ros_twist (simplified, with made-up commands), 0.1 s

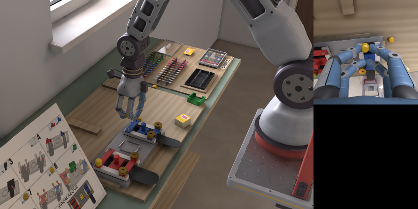R 730 -6 101, 1 0 -100, -8 -100 0, 13, tips 19 -16 146, 18 13 147, -18 6 143, -18 -7 143. Camera 245 1003 899, 30 -77 -56, -91 -40 6

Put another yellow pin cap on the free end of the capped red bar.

twist: {linear: {x: -0.027, y: 0.195, z: 0.001}, angular: {x: -0.01, y: -0.01, z: 0.72}}
gripper: {position: 0.000}
thumb: {thumb_x: 0.000, thumb_y: 0.000, thumb_z: 0.000}
index: {index_x: 0.000, index_y: 0.000, index_z: 0.000}
middle: {middle_x: 0.000, middle_y: 0.000, middle_z: 0.000}
ring: {ring_x: 0.000, ring_y: 0.000, ring_z: 0.000}
